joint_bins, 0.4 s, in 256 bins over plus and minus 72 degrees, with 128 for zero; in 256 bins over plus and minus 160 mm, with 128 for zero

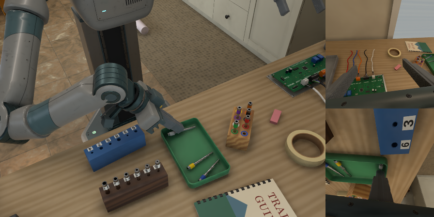R joints 49 31 -44 114 -106 86 -15, 571 -45 29, 11 58 -81, -98 19 0, 0. L joints 49 97 -39 143 60 -48 -116, 525 392 234, 82 -18 -54, -9 -98 19, 128. Torso joints 648. Camera 1022 -307 650, -62 30 -72, 48 88 -4

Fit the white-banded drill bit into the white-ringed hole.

130 127 128 124 129 128 125 0 128 128 128 128 128 128 128 255 128
